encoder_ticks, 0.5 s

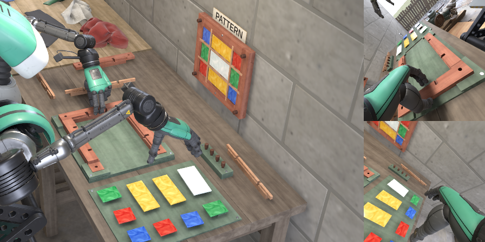R joints 60 121 -22 118 113 -65 15, 432 -411 231, 0 0 -100, 100 0 0, 96, tips 15 -12 123, 21 106 124, 4 106 125, -13 107 122, -28 104 102. L joints 122 68 -105 121 119 -57 -46, 438 134 41, 3 -1 -100, 0 100 -1, 38, tips 15 -19 124, 24 -72 125, 7 -72 126, -10 -42 56, -22 -42 51. Torso joints 129. Base. Camera -174 -1449 1159, 43 71 -57, 88 -48 7
2736,3427,1801,3389,3338,1305,2215,96,15,-12,123,21,106,124,4,106,125,-13,107,122,-28,104,102,3437,2822,850,3430,3403,1401,1526,38,15,-19,124,24,-72,125,7,-72,126,-10,-42,56,-22,-42,51,129,0,0,2048

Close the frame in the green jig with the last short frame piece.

2738,3428,1802,3387,3340,1303,2214,96,15,-12,123,21,106,124,4,106,125,-13,107,122,-28,104,102,3509,2890,838,3446,3347,1399,1716,55,15,-12,124,24,-82,125,7,-83,126,-10,-40,62,-21,-40,59,128,0,0,2048
